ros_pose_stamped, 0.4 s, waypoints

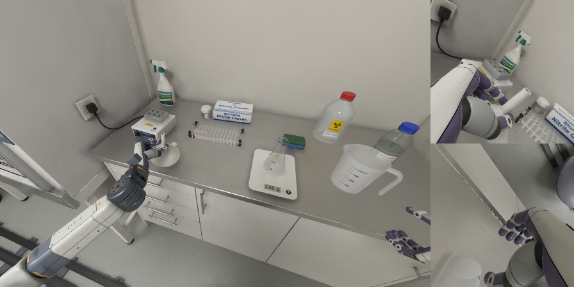R 343 -489 91, 91 0 -41, -41 0 -91, 60, tips 15 9 124, 21 84 125, 4 84 125, -12 85 122, -28 86 109. L 577 223 129, 80 -54 -26, -59 -78 -21, 5, tips 15 -32 124, 15 -61 126, 6 -44 66, -10 -41 58, -21 -41 53. Base. Camera 133 5 539, 74 4 -67, 5 -100 0
right_pose: {position: {x: 0.3427, y: -0.4886, z: 0.0908}, orientation: {x: -0.592, y: 0.594, z: -0.384, w: 0.386}}
right_gripper: {position: 0.0601}
right_thumb: {thumb_x: 0.0150, thumb_y: 0.0089, thumb_z: 0.1243}
right_index: {index_x: 0.0208, index_y: 0.0839, index_z: 0.1255}
right_middle: {middle_x: 0.0041, middle_y: 0.0842, middle_z: 0.1252}
right_ring: {ring_x: -0.0124, ring_y: 0.0848, ring_z: 0.1216}
right_little: {little_x: -0.0277, little_y: 0.0864, little_z: 0.1093}
left_pose: {position: {x: 0.5775, y: 0.2228, z: 0.1291}, orientation: {x: 0.729, y: -0.313, z: 0.598, w: 0.111}}
left_gripper: {position: 0.0050}
left_thumb: {thumb_x: 0.0152, thumb_y: -0.0324, thumb_z: 0.1240}
left_index: {index_x: 0.0154, index_y: -0.0606, index_z: 0.1257}
left_middle: {middle_x: 0.0065, middle_y: -0.0441, middle_z: 0.0659}
left_ring: {ring_x: -0.0095, ring_y: -0.0409, ring_z: 0.0579}
left_little: {little_x: -0.0214, little_y: -0.0407, little_z: 0.0530}
base: {forward: 0.0000, left: 0.0000, turn_left: 0.000}

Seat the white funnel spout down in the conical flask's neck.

right_pose: {position: {x: 0.3428, y: -0.4888, z: 0.0907}, orientation: {x: -0.592, y: 0.594, z: -0.384, w: 0.386}}
right_gripper: {position: 0.0599}
right_thumb: {thumb_x: 0.0150, thumb_y: 0.0094, thumb_z: 0.1243}
right_index: {index_x: 0.0209, index_y: 0.0841, index_z: 0.1251}
right_middle: {middle_x: 0.0041, middle_y: 0.0844, middle_z: 0.1252}
right_ring: {ring_x: -0.0123, ring_y: 0.0850, ring_z: 0.1216}
right_little: {little_x: -0.0275, little_y: 0.0863, little_z: 0.1094}
left_pose: {position: {x: 0.5692, y: 0.1699, z: 0.1659}, orientation: {x: 0.655, y: -0.423, z: 0.617, w: -0.105}}
left_gripper: {position: 0.0000}
left_thumb: {thumb_x: 0.0162, thumb_y: -0.0434, thumb_z: 0.1210}
left_index: {index_x: 0.0176, index_y: -0.0494, index_z: 0.1224}
left_middle: {middle_x: 0.0065, middle_y: -0.0441, middle_z: 0.0629}
left_ring: {ring_x: -0.0105, ring_y: -0.0419, ring_z: 0.0559}
left_little: {little_x: -0.0213, little_y: -0.0412, little_z: 0.0518}
